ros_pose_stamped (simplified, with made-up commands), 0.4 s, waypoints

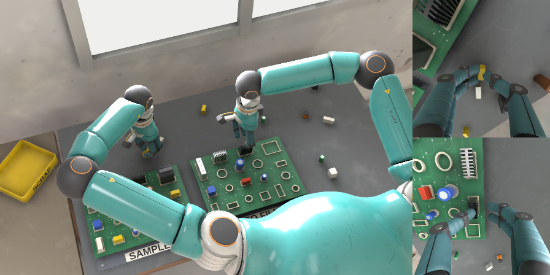R 460 70 70, -1 0 -100, 99 13 -1, 21, tips 0 -19 145, 12 19 146, -12 20 147. L 504 348 33, 0 0 -100, 74 68 0, 5, tips 0 11 145, 12 -10 146, -12 -11 146. Base. Camera -328 350 1289, 55 -12 -83, -20 -98 1
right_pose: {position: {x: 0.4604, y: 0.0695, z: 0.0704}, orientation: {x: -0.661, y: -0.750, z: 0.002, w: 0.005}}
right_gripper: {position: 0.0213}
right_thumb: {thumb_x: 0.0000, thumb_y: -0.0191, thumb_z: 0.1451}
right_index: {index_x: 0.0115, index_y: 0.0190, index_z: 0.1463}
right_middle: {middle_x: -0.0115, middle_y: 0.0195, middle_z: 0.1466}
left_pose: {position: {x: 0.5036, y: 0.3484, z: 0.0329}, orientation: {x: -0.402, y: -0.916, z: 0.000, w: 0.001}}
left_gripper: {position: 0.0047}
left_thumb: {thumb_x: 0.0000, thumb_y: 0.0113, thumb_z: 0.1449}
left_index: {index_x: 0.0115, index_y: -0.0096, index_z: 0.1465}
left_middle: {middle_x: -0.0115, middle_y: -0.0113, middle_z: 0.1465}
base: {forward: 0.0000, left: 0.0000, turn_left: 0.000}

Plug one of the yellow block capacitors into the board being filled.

right_pose: {position: {x: 0.4677, y: 0.0538, z: 0.0928}, orientation: {x: -0.646, y: -0.763, z: -0.001, w: -0.001}}
right_gripper: {position: 0.0301}
right_thumb: {thumb_x: 0.0000, thumb_y: -0.0247, thumb_z: 0.1465}
right_index: {index_x: 0.0115, index_y: 0.0220, index_z: 0.1463}
right_middle: {middle_x: -0.0115, middle_y: 0.0215, middle_z: 0.1466}
left_pose: {position: {x: 0.4903, y: 0.3030, z: 0.0747}, orientation: {x: -0.435, y: -0.901, z: 0.003, w: 0.005}}
left_gripper: {position: 0.0000}
left_thumb: {thumb_x: 0.0000, thumb_y: -0.0155, thumb_z: 0.1299}
left_index: {index_x: 0.0115, index_y: 0.0119, index_z: 0.1350}
left_middle: {middle_x: -0.0115, middle_y: 0.0100, middle_z: 0.1358}
